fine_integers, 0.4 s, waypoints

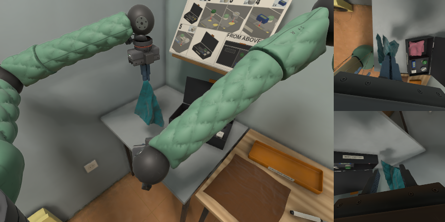R 466 215 209, 68 35 -64, -46 89 0, 50. L 659 318 374, 1 1 -100, 83 -56 1, 3. Base. Head 20 39. Camera 143 36 677, 72 27 -64, 35 -94 0
46589,21538,20868,-5353,22183,2488,5009,65878,31786,37404,-27705,-14807,-245,257,0,0,0,3549,6785

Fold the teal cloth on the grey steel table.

46604,21516,20805,-5348,22190,2487,5009,63822,30788,38530,-28522,-13143,-66,503,1,-5,1,3557,6759
